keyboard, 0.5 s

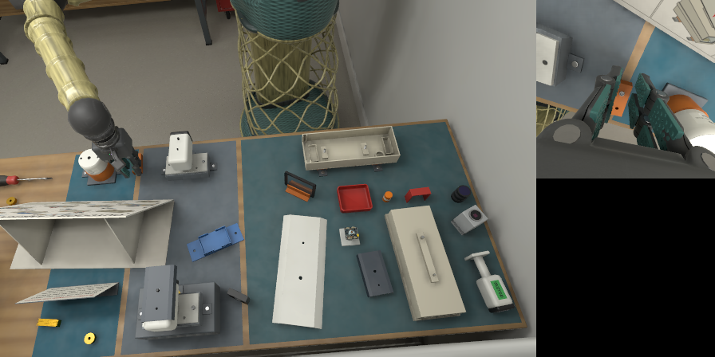R -435 836 479, 0 100 0, -98 0 -17, 21. Camera 1741, -5 89 46, 100 5 0

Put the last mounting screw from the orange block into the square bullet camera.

> f21 w1 x3
